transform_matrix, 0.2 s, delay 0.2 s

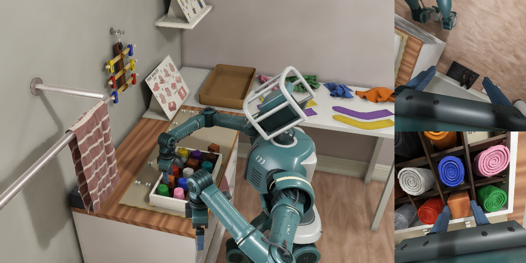R 485 -188 88, 0 0 -100, 28 96 0, 47. L 351 328 290, -1 -1 -100, 0 100 -1, 110. Base. Camera 379 1164 1210, -2 -84 -54, -100 2 0
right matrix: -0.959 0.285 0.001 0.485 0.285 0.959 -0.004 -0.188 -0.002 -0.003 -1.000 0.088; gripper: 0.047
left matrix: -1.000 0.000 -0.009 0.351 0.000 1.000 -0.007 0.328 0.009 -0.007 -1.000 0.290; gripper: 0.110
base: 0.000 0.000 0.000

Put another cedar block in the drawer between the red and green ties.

right matrix: -0.956 0.293 0.001 0.485 0.293 0.956 -0.003 -0.188 -0.002 -0.003 -1.000 0.087; gripper: 0.058
